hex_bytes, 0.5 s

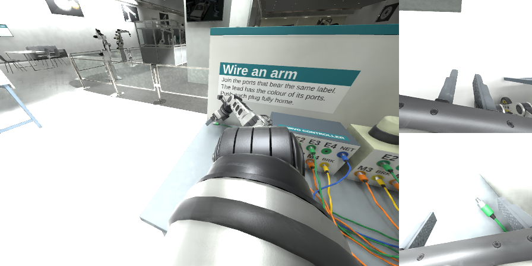R 92 439 745, -43 79 43, 71 0 71, 110. L -489 330 -335, -37 89 27, 59 0 81, 28. Base. Head -68 36. Camera 495, 0 59 81, 100 0 0

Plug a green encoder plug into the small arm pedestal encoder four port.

70E81E9447F77B27F400A800800800800800800BE3800800800800800
